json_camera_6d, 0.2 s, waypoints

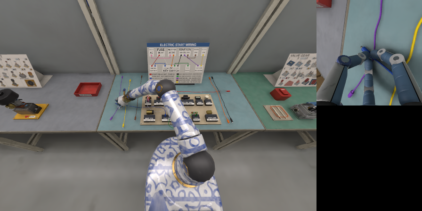R -348 -15 930, -64 22 73, 69 59 42, 5, tips 0 -7 147, 11 5 146, -12 5 146. Base. Head 0 55. Camera 770, 0 -57 -82
{"arm": {"position": [-0.348, -0.015, 0.930], "rotation": [0.341, -0.775, 0.533, 0.688, 0.592, 0.421], "gripper": 0.005, "thumb": [0.000, -0.007, 0.147], "index": [0.011, 0.005, 0.146], "middle": [-0.012, 0.005, 0.146]}, "base": [0.000, 0.000, 0.000], "head": [0.000, 0.960]}

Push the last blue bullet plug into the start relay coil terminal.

{"arm": {"position": [-0.348, -0.013, 0.934], "rotation": [0.340, -0.774, 0.535, 0.690, 0.591, 0.418], "gripper": 0.000, "thumb": [0.000, -0.008, 0.147], "index": [-0.005, -0.003, 0.136], "middle": [0.005, -0.003, 0.136]}, "base": [0.000, 0.000, 0.000], "head": [0.000, 0.960]}
